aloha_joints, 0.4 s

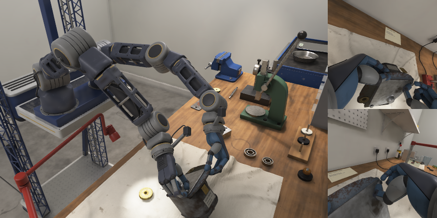R joints 18 53 22 88 53 -46 -3, 913 -264 146, 70 1 -71, 29 -92 27, 6, tips 15 26 90, 15 53 92, 5 37 62, -8 34 55. L joints 4 77 51 42 -8 37 59, 926 -160 155, -6 -96 -28, -74 -14 66, 0, tips 14 -34 104, 18 -45 105, 5 -45 105, -9 -46 102. Torso joints 625. Camera 1123 -674 704, -48 70 -54, 83 56 -1
[0.070, 1.341, 0.886, 0.731, -0.136, 0.643, 1.038, 0.00, 0.014, -0.034, 0.104, 0.018, -0.045, 0.105, 0.005, -0.045, 0.105, -0.009, -0.046, 0.102, 0.317, 0.933, 0.380, 1.532, 0.931, -0.808, -0.045, 0.08, 0.015, 0.026, 0.090, 0.015, 0.053, 0.092, 0.005, 0.037, 0.062, -0.008, 0.034, 0.055, 0.625]

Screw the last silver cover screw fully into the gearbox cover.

[0.061, 1.348, 0.879, 0.727, -0.139, 0.645, 1.043, 0.00, 0.020, -0.072, 0.078, 0.016, -0.027, 0.095, 0.004, -0.034, 0.099, -0.009, -0.041, 0.100, 0.319, 0.930, 0.363, 1.550, 0.834, -0.804, -0.035, 0.01, 0.015, 0.030, 0.090, 0.016, 0.048, 0.091, 0.005, 0.037, 0.062, -0.008, 0.034, 0.056, 0.624]
